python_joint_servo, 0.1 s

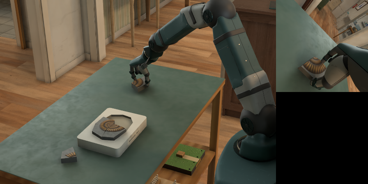R joints 31 30 99 13 -15, 590 -317 35, -5 -15 -99, 94 -34 1, 33, tips 15 13 124, 15 78 126, 6 45 62. Torso joints 472. Base. Camera -98 1212 882, 37 -80 -47, -91 -41 -2
arm.servo_j([0.549, 0.516, 1.723, 0.235, -0.253])
arm.gripper.move(0.033)
arm.move_thumb(0.015, 0.013, 0.124)
arm.move_index(0.015, 0.078, 0.126)
arm.move_middle(0.006, 0.045, 0.062)
torso.move(0.472)
base.move(0.000, 0.000, 0.000)

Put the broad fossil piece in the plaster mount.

arm.servo_j([0.559, 0.502, 1.704, 0.284, -0.099])
arm.gripper.move(0.018)
arm.move_thumb(0.015, 0.024, 0.123)
arm.move_index(0.016, 0.067, 0.124)
